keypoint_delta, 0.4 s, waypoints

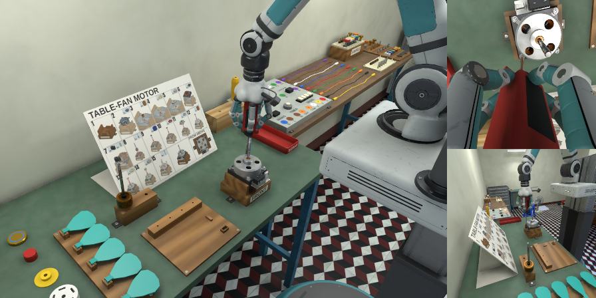R 103 540 927, 1 100 0, -95 1 32, 41, tips 0 -27 146, 25 -8 146, 15 22 146, -17 26 146, -27 -8 146. Base. Camera 761, 2 57 82, 100 -4 0

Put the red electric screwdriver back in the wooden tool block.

R500490502485500505514500495t500531480i462514470m476467471r521466473l539507472 B500500500
